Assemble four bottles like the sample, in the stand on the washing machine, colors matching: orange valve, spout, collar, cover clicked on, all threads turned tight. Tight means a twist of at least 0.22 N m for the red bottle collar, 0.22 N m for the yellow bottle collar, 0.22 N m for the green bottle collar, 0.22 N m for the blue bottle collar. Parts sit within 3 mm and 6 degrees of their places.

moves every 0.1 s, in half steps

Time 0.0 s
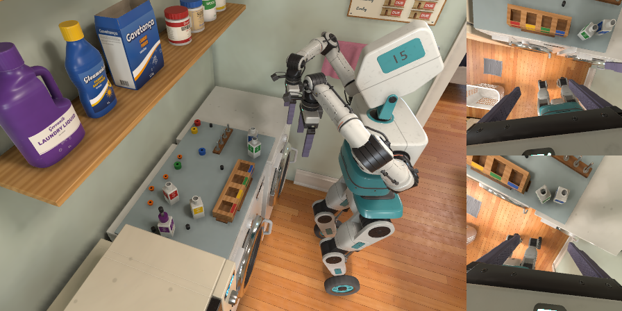C545 R560717531500600500502500600128e607658590 L564699459500600500502500600128e592644391

hold
B500500503
B500500511
B500500522
R500500498 L500500498 B500500533
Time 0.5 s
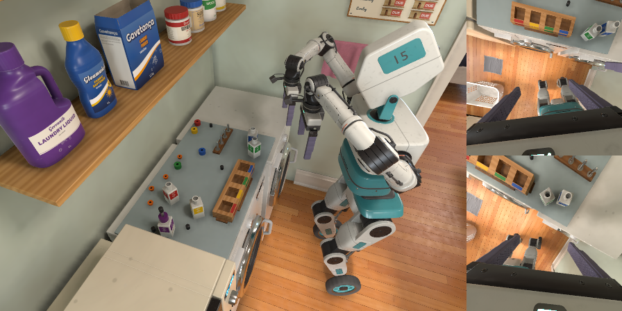C545 R559717528500600500499500600128e603658588 L564699456500600500499500600128e595644389

B500500543
R500500498 B500500551
B500500559
R500500498 L502500498 B500500566
B500500571
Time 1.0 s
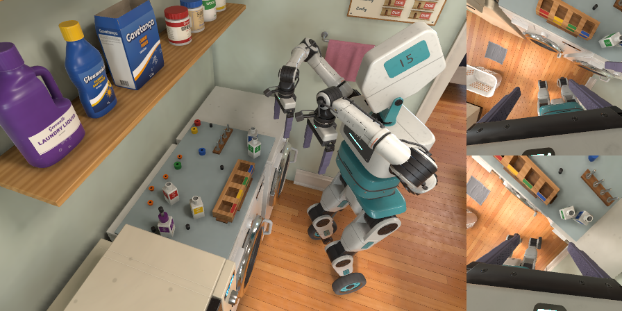C545 R549717503500600500475500597128e580657574 L571699435500600500475500597128e614645378

B500500574
B500500576
B500500576
B500500575
B500500573
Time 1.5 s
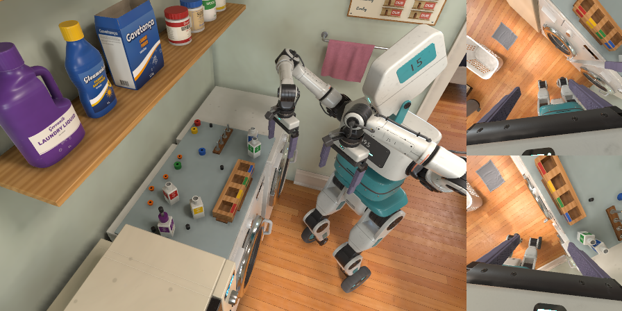C545 R545717471500600500448500586128e555657548 L587699412500600500448500586128e644645370

B500500568
B500500562
B500500555
B500500547
B500500538
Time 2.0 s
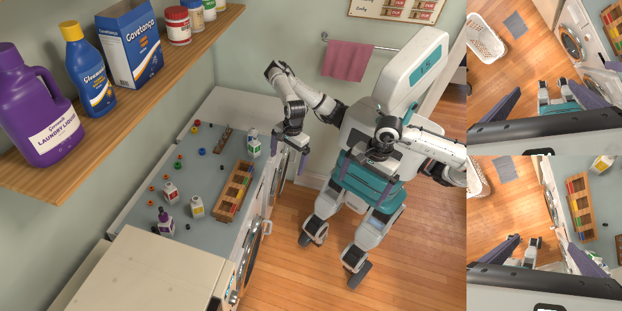C545 R549717449500600500432500573128e541657523 L601699400500600500432500573128e669645370

R499500502 L497500501 B500500528
B500500517
R498500503 B501500507
L499500502 B506500501
B517500499
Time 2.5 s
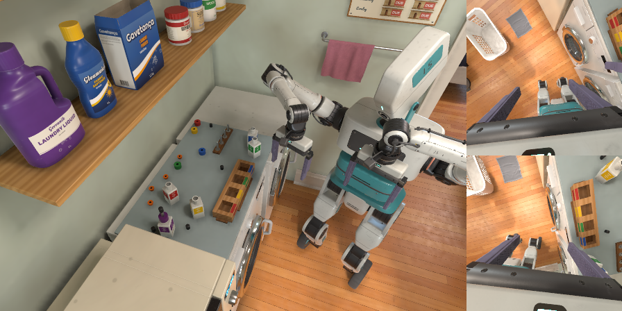C545 R549717442500600500428500569128e537657516 L604698396500600500428500569128e674645371

B529500500
B540500500
B549500500
B556500500
B560500500
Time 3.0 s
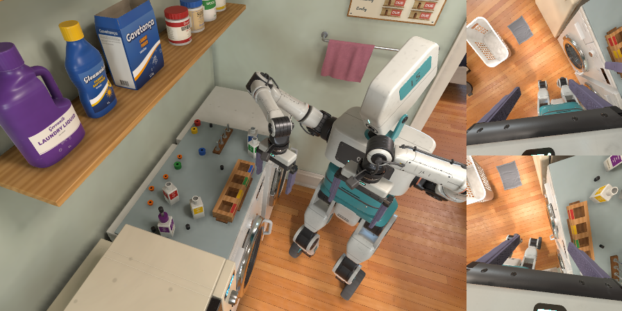C545 R531717423500600500428500569128e521658499 L586698377500600500428500569128e658644354

B562500500
B563500500
B560500500
B555500500
B549500500
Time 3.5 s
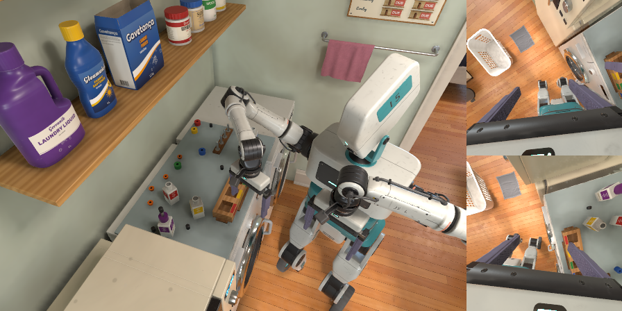C545 R508717399500600500428500569128e498658475 L563699353500600500428500569128e635645330

B540500500
B530500500
B519500500
R503498502
B500500495
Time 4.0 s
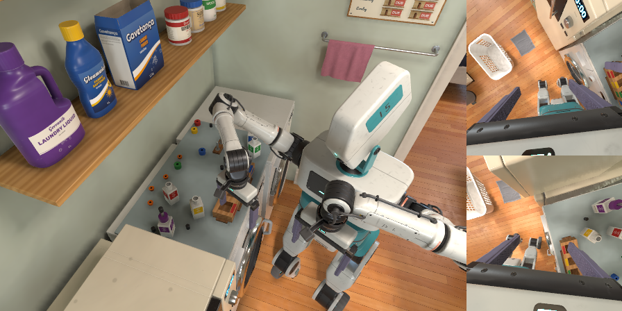C545 R499717390500600500428500569128e488657464 L554699344500600500428500569128e624645319

B499500487
B500500479
B500500471
R499500502 B500500462
B501500455
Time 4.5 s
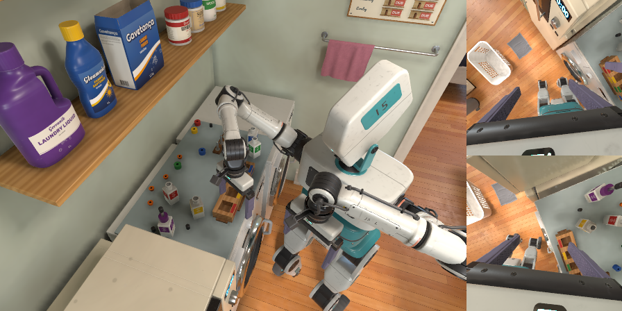C545 R497717403500600500436500577128e492658475 L547699351500600500436500577128e615645318

L499500502 B501500448
L497500501 B500500441
B500500436
R501500503 B500500431
B500500427
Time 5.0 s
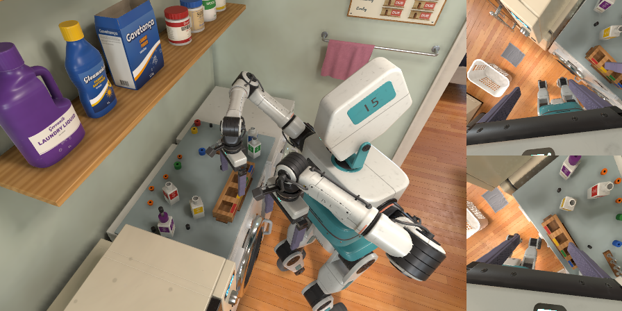C545 R495717430500600500457500590128e508658500 L531698367500600500457500590128e590644319

B500500424
B500500422
B500500421
B500500421
B500500421
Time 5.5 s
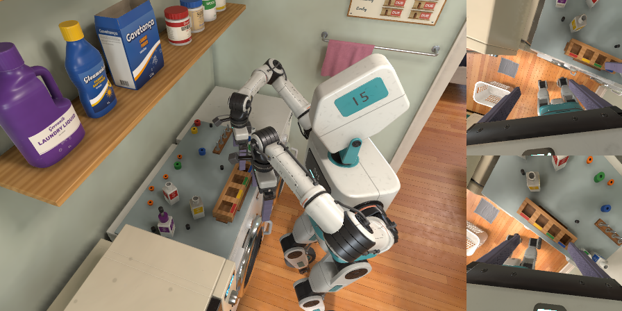C545 R503717463500600500486500599128e535658526 L517699393500600500486500599128e559644328

B500500423
B500500425
L500500500 B500500429
B500500434
B500500439
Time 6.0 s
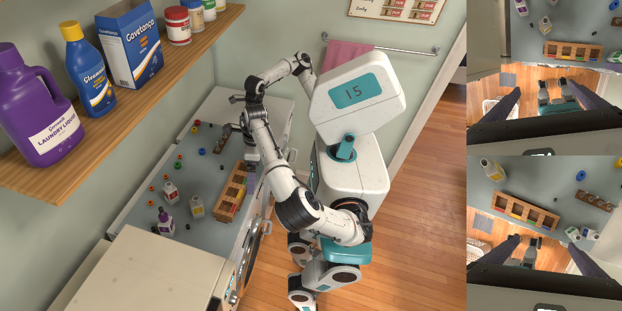C545 R517717490500600500514500599128e567658542 L512699418500600500514500599128e534644345

B500500444
B500500451
B500500459
B500500466
R499500498 L499500498 B500500474
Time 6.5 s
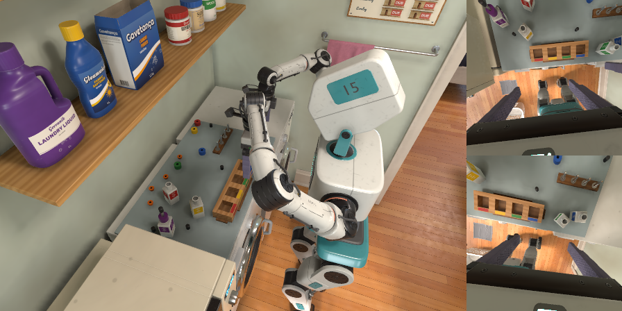C545 R530717503500600500530500595128e589658547 L513699434500600500530500595128e521644359

B500500483
R497500499 L501500497 B500500492
hold
L499500498
hold
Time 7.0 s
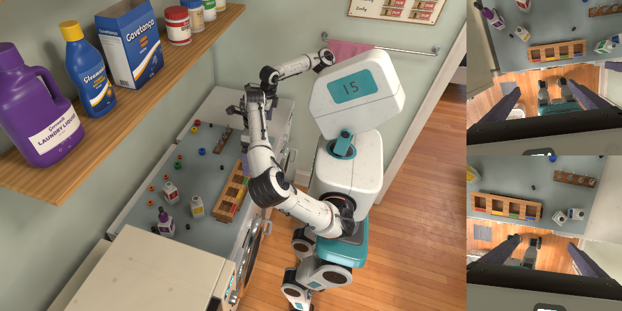C545 R531717505500600500532500595128e593658547 L513699435500600500532500595128e519645361

hold
L500500496
L500506475
L499512450
L499528420
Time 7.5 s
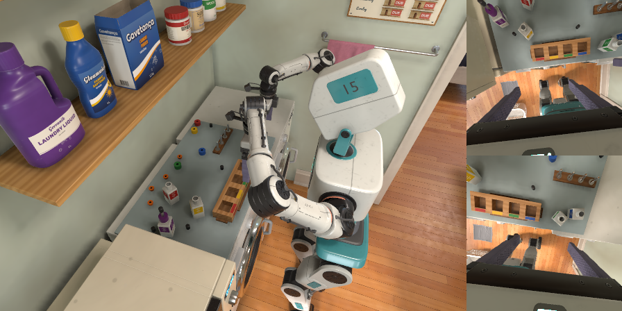C545 R531717505500600500532500595128e593658547 L513701427500600500532500595128e519646356

L499544402e507534402
L498556395e511544397
L499560397e515554400
L500562399e519562404
L498562400e527566409
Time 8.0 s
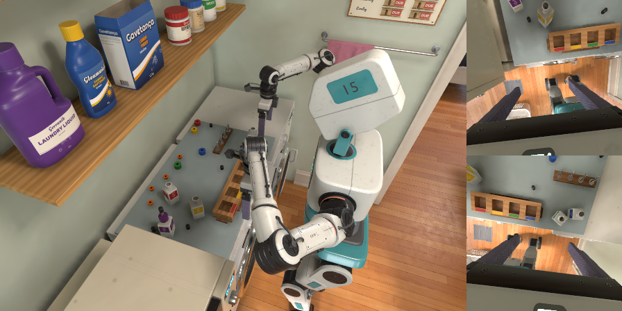C545 R531717505500600500532500595128e593658547 L512717399500600501532499595128e522660327

L500554406
L499544418
L500530438
L500518459
L498508480
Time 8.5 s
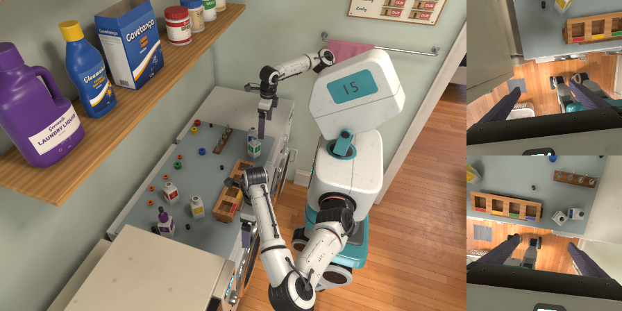C545 R531717505500600500532500595128e593658547 L512726381500600501532499595128e530676310

L500502496
hold
hold
hold
R499498503
R500498509501502502500
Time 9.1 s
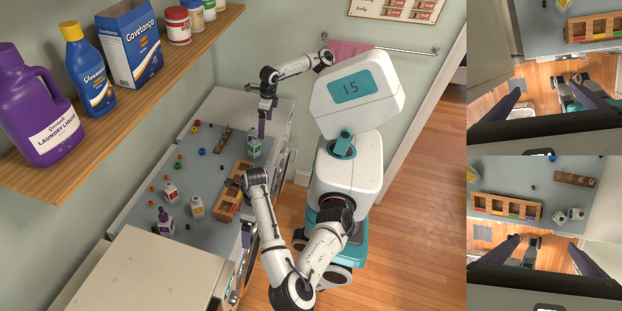C545 R531717505500600500532500595128e593658547 L512726381500600500532500595128e530676310

R503496514501504502500
R504494519504506502500e517492502
R505492525504508502500e522488499
R507490528505510504500e526492501
R508490535503512505500e530496504
